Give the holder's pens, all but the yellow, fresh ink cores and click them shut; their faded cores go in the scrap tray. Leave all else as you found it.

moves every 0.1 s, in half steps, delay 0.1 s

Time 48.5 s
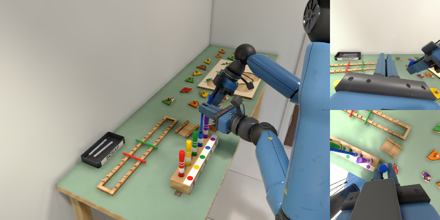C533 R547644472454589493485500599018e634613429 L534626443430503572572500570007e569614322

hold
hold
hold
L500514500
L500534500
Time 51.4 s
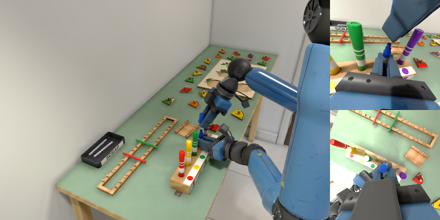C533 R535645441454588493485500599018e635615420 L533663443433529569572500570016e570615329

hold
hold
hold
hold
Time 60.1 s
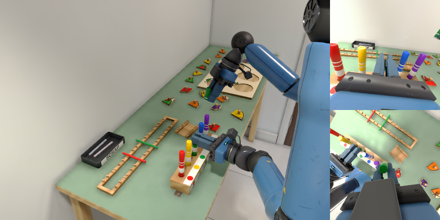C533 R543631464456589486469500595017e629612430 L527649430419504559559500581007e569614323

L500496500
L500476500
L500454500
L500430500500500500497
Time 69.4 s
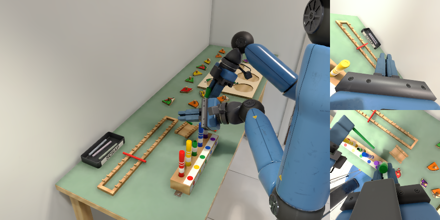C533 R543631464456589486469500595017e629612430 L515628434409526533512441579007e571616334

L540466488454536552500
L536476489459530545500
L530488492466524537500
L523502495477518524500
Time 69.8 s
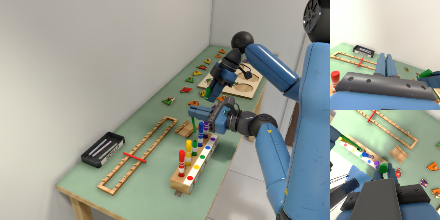C533 R543631463456589486469500595017e629612430 L524621431415507552550483585007e569613321

L514512496487510514500
L505514498494504506500
L500508500
L500504500
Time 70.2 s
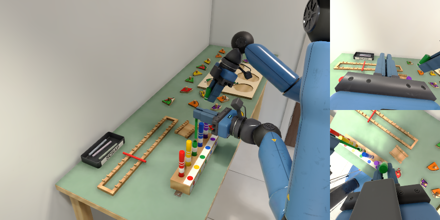C533 R543631464456589486469500595017e629612430 L527623430419503559559500581007e568612316

hold
hold
hold
L499504502
L497510501
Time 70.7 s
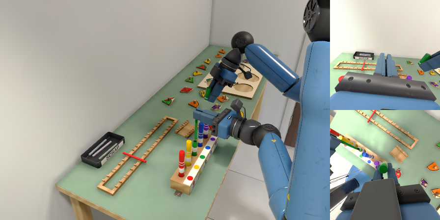C533 R543631464456589486469500595017e629612430 L527623430419503559559500581007e568612316

L498516499
L500520500
L500512500
hold
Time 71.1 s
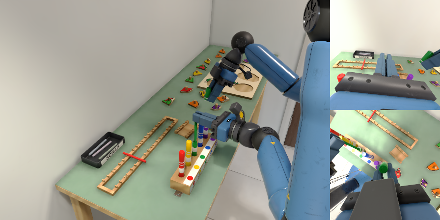C533 R543631464456589486469500595017e629612430 L527627430419503559559500581007e568612317

hold
L501518498
L501536498
L500550500
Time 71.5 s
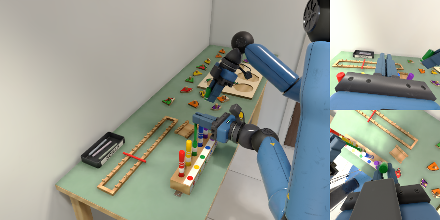C533 R543631464456589486469500595017e629612430 L527629430419503558559500581007e568612317

L502560501
L502566501
L500562500
L501546498
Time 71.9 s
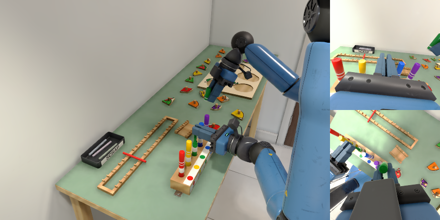C533 R543631464456589486469500595017e629612430 L527641430419503558558500581007e568613320

L501528498500500500521
L500512500
L500504500
hold
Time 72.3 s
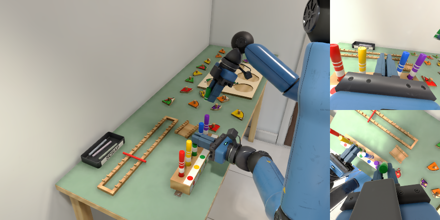C533 R543631464456589486469500595017e629612430 L527648430419503558559500581014e569614323

hold
hold
R499500497 L500504500497500497500
R492504480501490498500 L499530502490500486500
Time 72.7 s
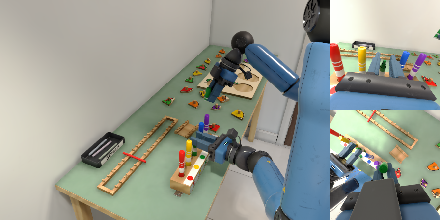C533 R543631464456589486469500595017e629612430 L527649430419503558558500581028e569614323

R483508458502476494500 L497556501483500477500
R471510433503464492500 L496564501479500474500
R462514415505454491500 L497558501481500474472
R459518403506446489500 L499534502489500483500
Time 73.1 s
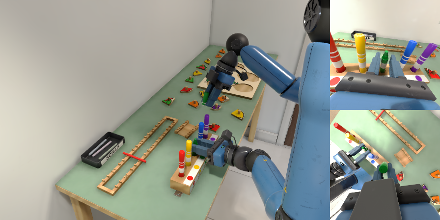C533 R539633455462590480455500589017e625611430 L527658430421521557558500581028e569614324

R459520399505446491500
R468530417506456494500
R480542442506470496500
R491546471501486498500
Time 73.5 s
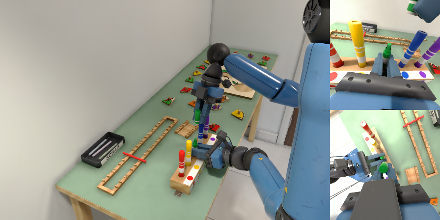C533 R531638434477594474425500566017e616608426 L526663431422530556558500581017e570614324

R498544493
R502530501
R502514501
R500504500
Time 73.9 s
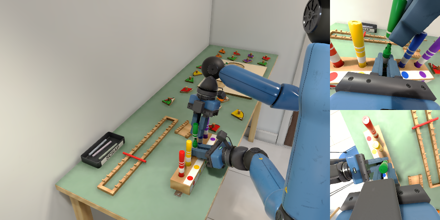C533 R530647431480594472421501561017e616608425 L526663431422529556558500581016e570614324

hold
hold
hold
hold
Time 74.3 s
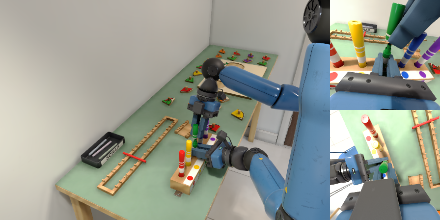C533 R530648431480594472421501561017e617608424 L526663431422529556558500581016e570614324

R503510499
R503522499
R503522499
R500516500
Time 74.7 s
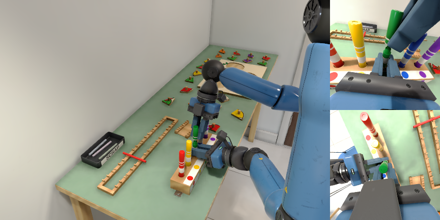C533 R530650430480594472421501561017e617608424 L526663431422529556558500581016e570614324

R502516501
R502514501
hold
hold
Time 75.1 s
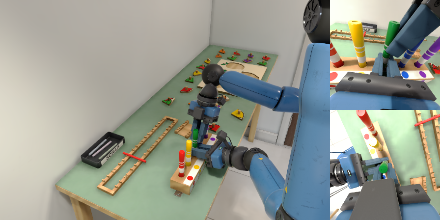C533 R530653431479594472421500561017e618609424 L526663431422530556558500581016e570614324

R500514500
R501520498
R501522498
R502526501
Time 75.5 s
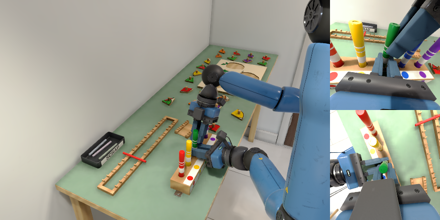C533 R530654431479594472420500561017e618609424 L526663430422530556558500581016e570614324

R502526501
R502526501503500497500
hold
hold
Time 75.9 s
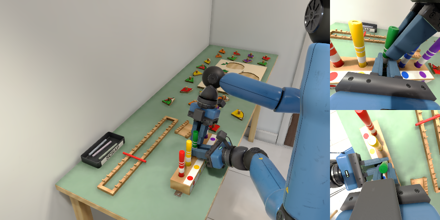C533 R530655431479594472420500560017e618609424 L526663431422530556558500581016e570614324

R500504500
R500494500
R501492498
R501492498
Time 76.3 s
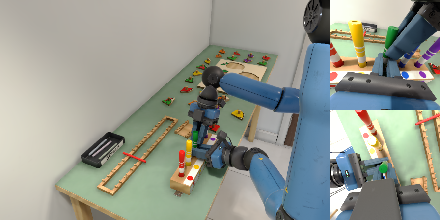C533 R530655431480594473420500561017e618609424 L526663431422530556558500581016e570614324

hold
hold
R500496500498500499515 L502504501500502500515
hold
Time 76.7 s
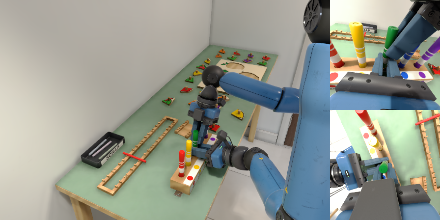C533 R530654431480594473420500561017e618609424 L526662431422529556558500581016e570614324

hold
hold
hold
hold
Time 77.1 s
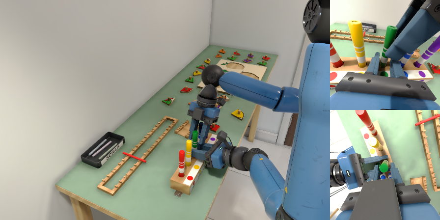C533 R530654431480594473420501561032e618609424 L527663431423529556559500581031e570614324

R500498500 L501500496
R500478500 L518500485
R500454500 L536500470500498500500
R499432497 L539500450500496500500
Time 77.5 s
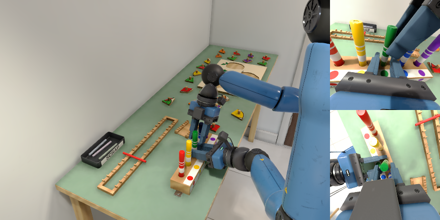C533 R530652431480594472420501561032e618609424 L528663429423529556559500581031e569614323

R495422490 L531500435500494500500
R481436464 L509500425500490500500
R467460438 L485500421500486500500
R459482424 L464500426500484500500
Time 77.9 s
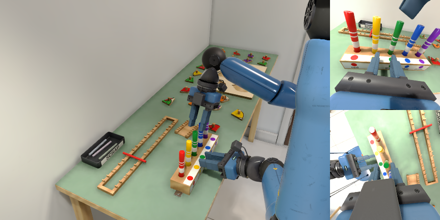C533 R528637427480594473421501561032e613607424 L535663416420529553555500584031e563611315

R459502422 L450500438500484500500
R462522427 L437500463500486500500
R469540438 L432498489499492502500
R481562464 L440498509499496502500
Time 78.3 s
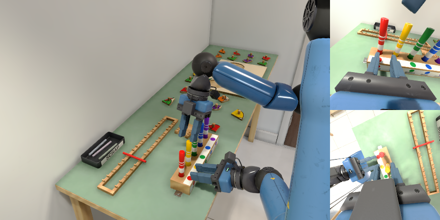C533 R519637410480594473420501561032e607604418 L524663403415530543545500589031e566609307

R496576488 L454500516
R502568501 L474500514
R501550503
R499526502
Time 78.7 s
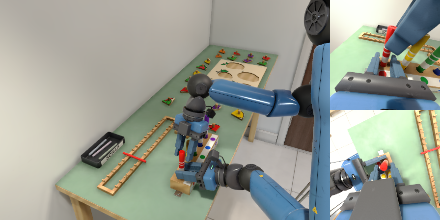C533 R517651406480594472420501561032e608604416 L514663405414529542544500590031e576610310

R500508500
hold
hold
R502500501500500500468 L502500501500500500468
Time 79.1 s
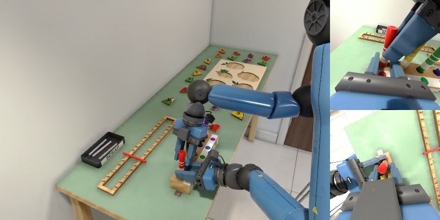C533 R517655406480594473420501561032e608605416 L514663405414529542544500590031e576610310

hold
hold
hold
hold
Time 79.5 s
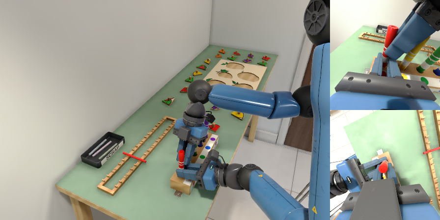C533 R517655406480594473420501561017e609605416 L514663405414529542543500590017e576610310

hold
R498498499
R498490499
R498480499
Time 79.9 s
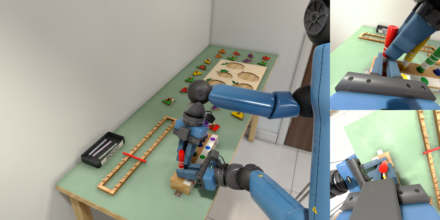C533 R517655406480594473420501561017e608605416 L514663405414529542543500590016e576610310

R498468499
R498458499
R496446499
R497444501
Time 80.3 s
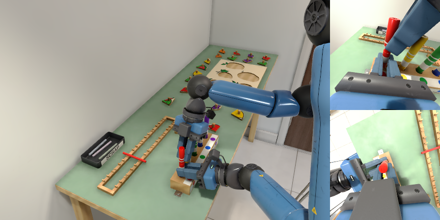C533 R517649405480594473420500561017e608604416 L514663405414528542544500590016e576610310

R502462501
R502472501
R500486500
R500496500
